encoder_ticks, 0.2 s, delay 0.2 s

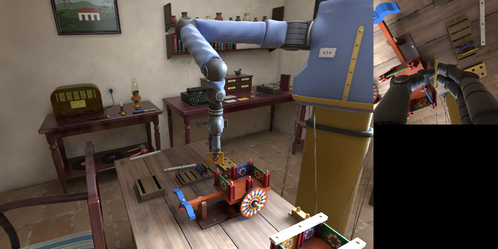R joints 101 49 -121 116 -68 -3 -68, 650 -312 218, -2 -2 -100, -75 -67 3, 0, tips 0 -12 176, 15 11 178, -15 11 178. Torso joints 919. Base. Camera 1353 223 676, -66 -67 -34, -70 71 -4
3202,2608,673,3366,1269,2018,1278,0,0,-12,176,15,11,178,-15,11,178,919,0,0,2048

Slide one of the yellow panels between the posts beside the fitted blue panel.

3219,2562,688,3374,1257,2040,1142,1,0,-1,172,15,3,175,-15,2,174,919,0,0,2048
